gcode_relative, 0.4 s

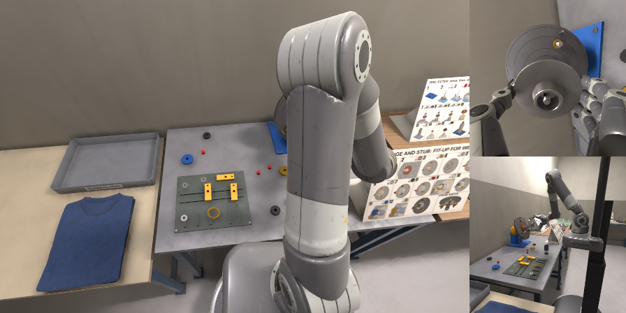R 580 -163 1112, 89 17 -42, -45 21 -87, 122, tips 0 -73 176, 30 67 178, 0 73 178, -30 65 178. Base. Head 0 54. Camera 15 156 1695, 59 0 -81, 0 -100 0

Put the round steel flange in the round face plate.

G91 G1 X16.9 Y1.9 Z-8.4 A0.0 B0.0 C0.0 S107.1
